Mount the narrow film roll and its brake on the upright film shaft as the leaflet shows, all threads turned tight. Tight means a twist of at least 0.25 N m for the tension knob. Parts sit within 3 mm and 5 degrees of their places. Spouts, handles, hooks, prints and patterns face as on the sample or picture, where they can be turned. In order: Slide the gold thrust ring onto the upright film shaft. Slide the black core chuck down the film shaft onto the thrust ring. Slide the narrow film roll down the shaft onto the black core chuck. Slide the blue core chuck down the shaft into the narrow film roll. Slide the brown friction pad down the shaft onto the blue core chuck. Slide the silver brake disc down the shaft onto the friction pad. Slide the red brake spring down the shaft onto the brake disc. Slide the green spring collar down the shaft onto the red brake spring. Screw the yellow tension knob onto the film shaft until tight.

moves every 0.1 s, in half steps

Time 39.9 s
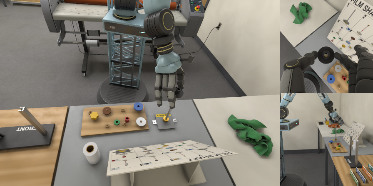C549 R558610352543583466438500421049t500462676i530596676m500534678r470595676e498464445

R510514498
R504510498
hold
hold
hold
hold
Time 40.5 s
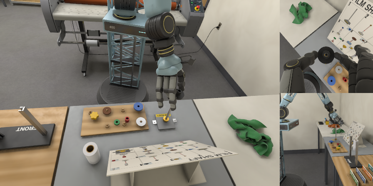C549 R559612352543583466438500421049t500462676i530596676m500534678r470595676e497465442

hold
R500506498
R500512496
R500518496
R500520498
R498522502
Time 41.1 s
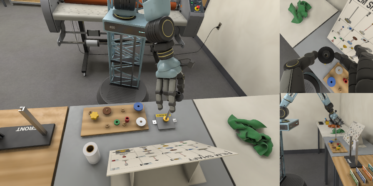C549 R559615351543583466438500421049t500462676i530596676m500534678r470595676e496467439

R498522500
R498522500
R502522500500500498500e473518473
R500522498498500496500e459520471
R500518500496500494500e451522470
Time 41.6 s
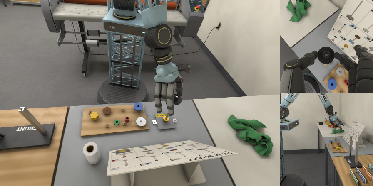C549 R559621351544583465438500421049t500462676i530596676m500534678r470595676e489471432

R498516502e453522474
R498518504498500496500e481514483
R498520504498500496500e518508491
R500520502496500494500e542502497
R498532500494500492500e558510490
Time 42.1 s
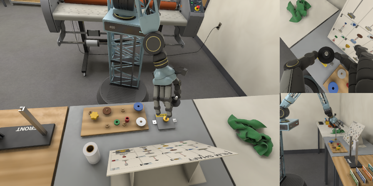C549 R559626352548580463438500421049t500462676i530596676m500534678r470595676e488474428

R498548500492500488500e565522478
R498558500488500486500e561534464
R496564500485502485500e546548452
R496568500487502484500
R496570500490500488500
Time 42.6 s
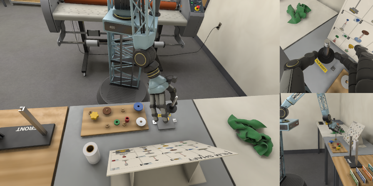C549 R559641351557570456438500421049t500462676i530596676m500534678r470595676e500485418

R496570500492500492500
R498568500
R498566500
R500556500
R498544500
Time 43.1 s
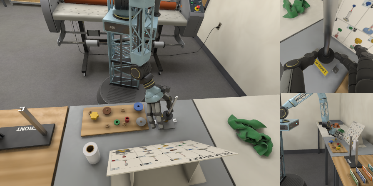C549 R559658351559566453438500421049t500462676i530596676m500534678r470595676e505499407

R498532500
R498524500
R500522500e498520486
R500518500
R498510500500500498500
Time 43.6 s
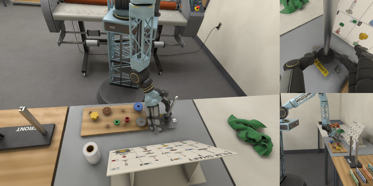C549 R559664351559566453438500421049t500461676i530596676m500534678r470595676e506505403

R498506500
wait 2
Ri500499500m500487497
R500504500t500505499m500494498
Rt500499500i500501500m500499500
Ri500501500m500501500
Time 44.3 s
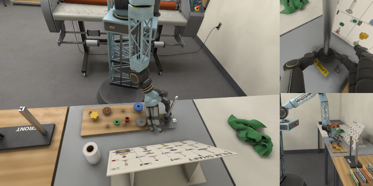C549 R559665351560565453438500421050t500461676i530595676m500534678r470595676e505506402

Rt500499500
Rm500501500
Rt500499500m500502500
R500498500t500495500i500503498m500506500r500504498
Rt500490500i500515491m500510500r500515492
Rt500488500i500521487m500512500r500517491
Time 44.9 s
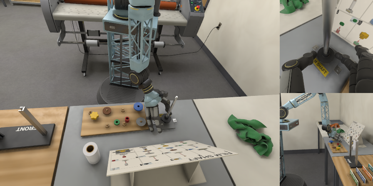C549 R559665351560565453438500421061t500456676i530600674m500540678r470599674e505506402

Rt500492500i500519488r500516490
Rt500497500i500514489r500514490
Ri500509493r500512491
R496496504i500506495
R490492508r500506495
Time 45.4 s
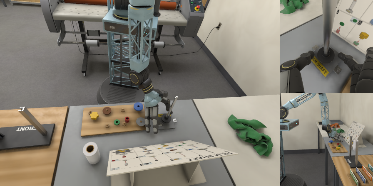C549 R559665352560565453438500421077t500449676i530624658m500549678r470621660e505506402

R480480513i500501499
R471468519500502502500
R457458518500506502500
R446454510502510502500
R434448496504516502500
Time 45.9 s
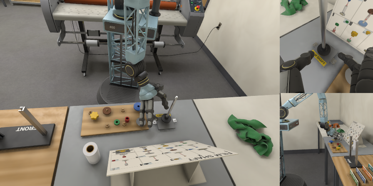C549 R550657355557566451435500424077t500449676i530623659m500549678r470624657e501497408

R425442487504522504500
R417442477504526506500
R413448467506528506500e466448543
R412458455506528504500e463460535
R412464447506528504500e469472527
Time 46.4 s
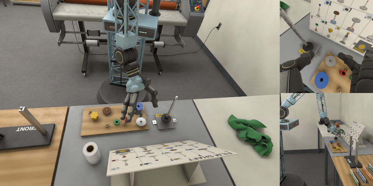C549 R528643348542570443420500441077t500449676i530623659m500549678r470624657e493483419

R414472441506528504500
R416476435506528504500
R416482433506528504500
R417484429506528504500
R419486427506528504500e478504497
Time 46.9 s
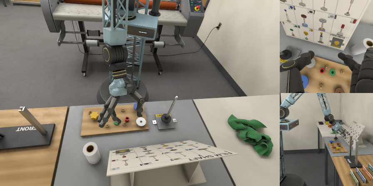C549 R506637331526575439407501462077t500449676i530623659m500549678r470624657e487480422

R419488427506528504500e476510493
R419490427506526504500
R421490427506526504500
R423490429506526502500e491518482
R428490433504524502500e489520480
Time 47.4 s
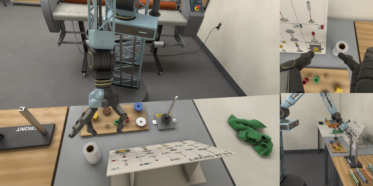C549 R485635312510579440401501485077t500449676i530623659m500549678r470624657e479484419

R438496442504520502500e487520480
R450500454504518502500e491520482
R465506467502512502500
R477510479500508500500
R488510488
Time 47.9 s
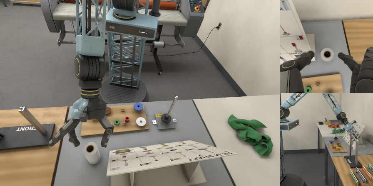C549 R472635301501581441400500499077t500449676i530623659m500549678r470624657e475489414

R494510496500502500500
R500506498
hold
hold
hold
hold
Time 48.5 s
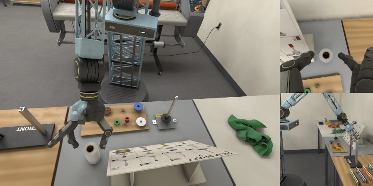C549 R472637300500581441400500500077t500449676i530623659m500549678r470624657e476491413

R498508500t500502500m500498500
R498518500t500501500
R498530500t500507500i500500499m500489499r500497503
R500536498t500501500i500502498m500499500r500501500
R500538498t500502500m500498500
